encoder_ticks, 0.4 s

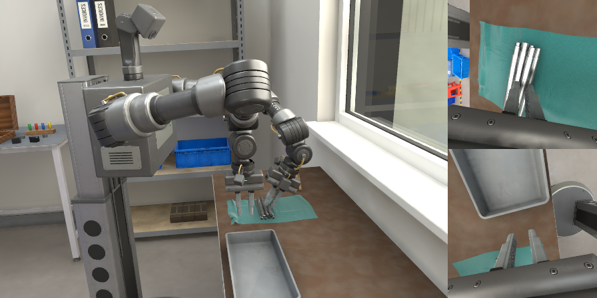R joints 107 21 -118 129 -63 -1 97, 398 -161 87, 0 0 -100, -99 -13 0, 24. L joints 93 -7 -125 65 -64 46 80, 475 14 27, -48 -6 -87, 87 11 -49, 11. Torso joints 702. Base. Camera 447 -1153 581, -10 95 -29, 99 9 -5
3266,2283,700,3520,1333,2034,3152,24,3109,1971,626,2789,1325,2570,2962,11,702,0,0,2048

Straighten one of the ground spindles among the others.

3266,2283,700,3520,1333,2033,3152,24,3109,1971,626,2789,1325,2571,2962,26,702,0,0,2048
